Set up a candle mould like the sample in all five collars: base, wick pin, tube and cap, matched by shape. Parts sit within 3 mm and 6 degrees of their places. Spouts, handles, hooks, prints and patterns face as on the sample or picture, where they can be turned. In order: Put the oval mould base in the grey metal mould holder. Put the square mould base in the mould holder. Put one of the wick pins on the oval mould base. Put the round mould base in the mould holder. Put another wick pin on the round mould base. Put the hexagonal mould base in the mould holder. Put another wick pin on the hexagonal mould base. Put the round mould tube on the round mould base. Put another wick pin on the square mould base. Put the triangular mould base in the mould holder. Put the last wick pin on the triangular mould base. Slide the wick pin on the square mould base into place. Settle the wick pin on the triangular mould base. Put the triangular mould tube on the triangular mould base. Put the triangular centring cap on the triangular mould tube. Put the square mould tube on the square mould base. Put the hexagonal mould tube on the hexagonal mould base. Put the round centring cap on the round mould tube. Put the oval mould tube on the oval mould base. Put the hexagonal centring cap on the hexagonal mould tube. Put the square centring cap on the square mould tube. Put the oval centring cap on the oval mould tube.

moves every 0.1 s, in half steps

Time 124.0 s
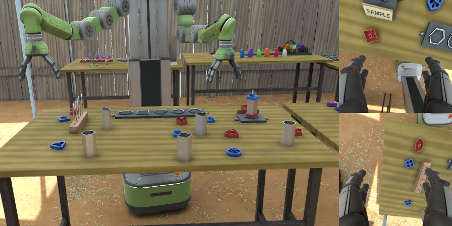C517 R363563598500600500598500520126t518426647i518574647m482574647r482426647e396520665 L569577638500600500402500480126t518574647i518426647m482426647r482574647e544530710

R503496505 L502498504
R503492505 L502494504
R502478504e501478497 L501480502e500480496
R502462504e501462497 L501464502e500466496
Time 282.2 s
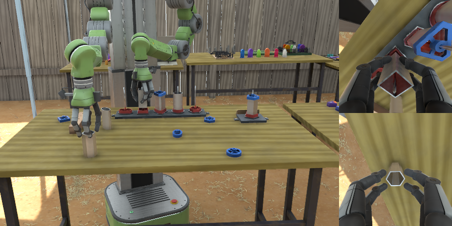C517 R434592505500600500520500598038t518473646i518527647m482527646r482473647e429533582 L471596612500600500572500431014t519515646i518484646m482485646r482515646e515547674

R501532502 L502522504i503530484m503529485r503471484
R499534503 L502516504i503530484m503529485r503471484
R500532504 L502516504i503530484m503529485r503471484
R502530504 L501518502i503530484m503529485r503471484
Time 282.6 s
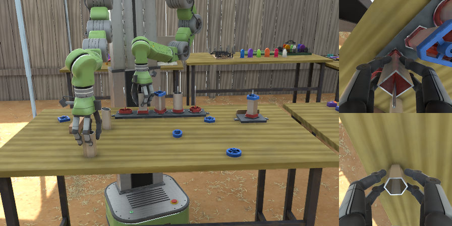C517 R434599505500600500520500598038t518473646i518527647m482527646r482473647e429535582 L472599612500600499572500431014t519515646i518484646m482485646r482515646e515548675

R502528504 L502526504i503530484m503529485r503471484
R501524502 L502534504i503530484m503529486r503471485
R500516500 L502530504i503530484m503529485r503471484
R500510500 Lt500481491i500529485r500471485
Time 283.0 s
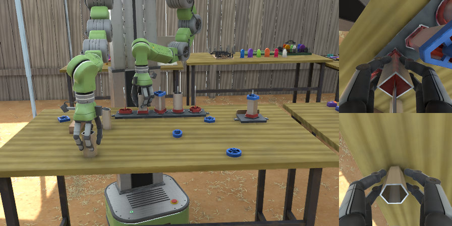C517 R434604506500600500520500598038t518473646i518527647m482527646r482473647e429536582 L471601612499600498572499431014t519514645i518484645m482485645r482515645e515549675

R499506498 L502520504
L502512504
L503510505
L503510505
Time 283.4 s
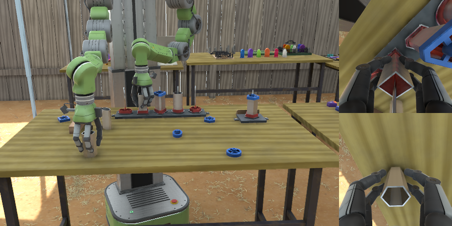C517 R434605505500600500520500598038t518473646i518527647m482527646r482473647e429536582 L471601612499600499572500431013t520514645i518484645m482485645r482515645e515549675

hold
hold
hold
R501500502t500501500i500498500m500499500r500502500 L502504504t499483492i500525488m500525488r500475488
R501502502t500505500i500495500m500495500r500505500 L502500504t499493497i500511496m500511496r500489496
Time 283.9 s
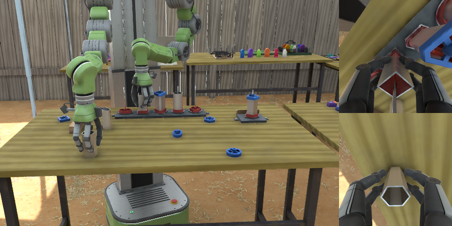C517 R434605505500600500520500598038t518473646i518527647m482527646r482473647e429536582 L471601612499600499572500431013t520514645i518485645m482485645r482515645e515549675

Rr500505500 L502500504t500501500i500500501m500500501r500499500
Rt500505500i500495500m500495500r500505500 Lt500501500i500499500m500499500r500501500
Rt500505500i500495500m500495500r500505500 Lt500501500i500499500m500499500r500501500
Rt500505500i500495500m500495500r500505500 L503500505t500502499i500498499m500498499r500501499
